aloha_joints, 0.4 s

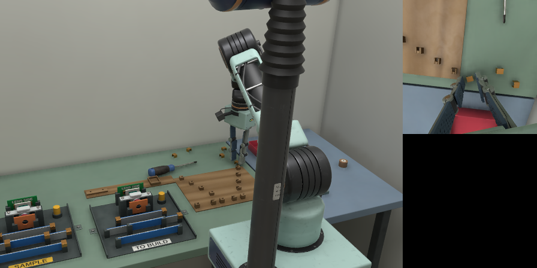R joints -1 56 -29 76 29 56 34, 608 -167 32, 0 0 -100, 93 38 0, 28. Torso joints 383. Base. Camera -694 529 803, 83 -36 -43, -38 -92 3
[-0.018, 0.975, -0.507, 1.324, 0.507, 0.974, 0.595, 0.20, 0.383, 0.000, 0.000, 0.000]

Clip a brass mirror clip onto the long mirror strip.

[-0.013, 0.991, -0.500, 1.322, 0.512, 0.959, 0.592, 0.20, 0.383, 0.000, 0.000, 0.000]
